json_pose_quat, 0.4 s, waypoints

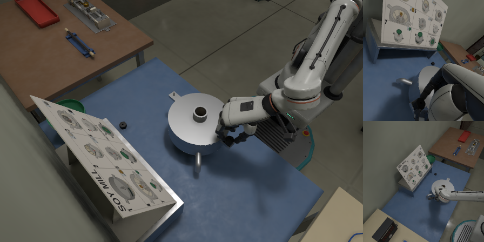R 613 73 163, 0 0 -100, 64 -77 0, 15, tips 21 41 176, 22 91 178, 10 63 99, -14 58 88, -31 58 79. Base. Camera 1032 284 888, -37 -42 -83, -78 62 4
{"arm": {"position": [0.613, 0.073, 0.163], "rotation": [0.001, 0.940, 0.341, 0.000], "gripper": 0.015, "thumb": [0.021, 0.041, 0.176], "index": [0.022, 0.091, 0.178], "middle": [0.010, 0.063, 0.099], "ring": [-0.014, 0.058, 0.088], "little": [-0.031, 0.058, 0.079]}, "base": [0.000, 0.000, 0.000]}

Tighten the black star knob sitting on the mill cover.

{"arm": {"position": [0.614, 0.074, 0.163], "rotation": [0.000, 0.940, 0.341, 0.000], "gripper": 0.009, "thumb": [0.001, 0.047, 0.177], "index": [0.041, 0.085, 0.178], "middle": [0.010, 0.063, 0.098], "ring": [-0.014, 0.058, 0.089]}}
